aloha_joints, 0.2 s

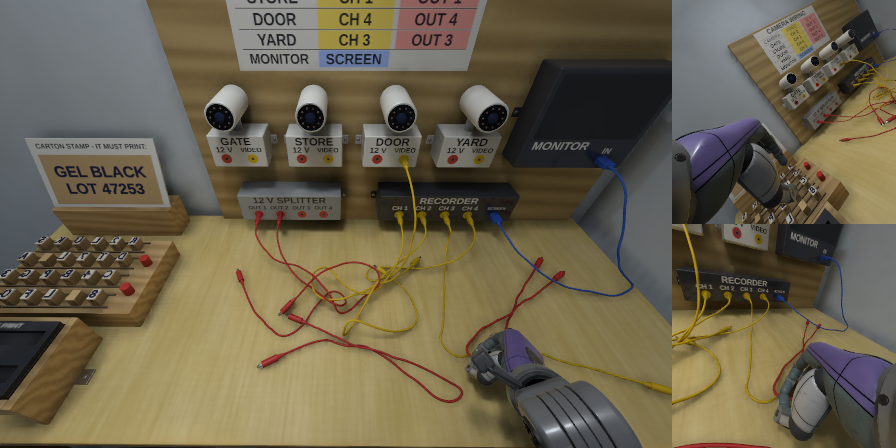R joints 4 23 -3 140 -5 -77 72, 378 -237 19, 27 26 -93, 70 -71 0, 0, tips 18 37 107, 19 50 109, 7 45 63, -10 43 56. L joints -25 57 67 113 108 -55 -37, 381 460 222, 35 -14 -93, -86 35 -38, 17, tips 15 -24 124, 16 -69 125, 6 -43 74, -10 -40 66. Torso joints 408. Base. Head 0 43. Camera 177 0 514, 74 0 -68, 0 -100 0
[-0.435, 0.989, 1.177, 1.969, 1.877, -0.967, -0.646, 0.18, 0.015, -0.024, 0.124, 0.016, -0.069, 0.125, 0.006, -0.043, 0.074, -0.010, -0.040, 0.066, 0.062, 0.403, -0.058, 2.437, -0.093, -1.347, 1.253, 0.00, 0.018, 0.037, 0.107, 0.019, 0.050, 0.109, 0.007, 0.045, 0.063, -0.010, 0.043, 0.056, 0.408, 0.000, 0.000, 0.000, -0.001, 0.742]

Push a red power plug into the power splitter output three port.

[-0.435, 0.989, 1.177, 1.969, 1.878, -0.967, -0.646, 0.18, 0.015, -0.025, 0.124, 0.015, -0.069, 0.125, 0.006, -0.043, 0.074, -0.010, -0.040, 0.067, 0.063, 0.345, -0.175, 2.488, -0.231, -1.442, 1.250, 0.00, 0.018, 0.043, 0.104, 0.021, 0.043, 0.104, 0.007, 0.045, 0.063, -0.010, 0.042, 0.056, 0.408, 0.000, 0.000, 0.000, -0.001, 0.742]
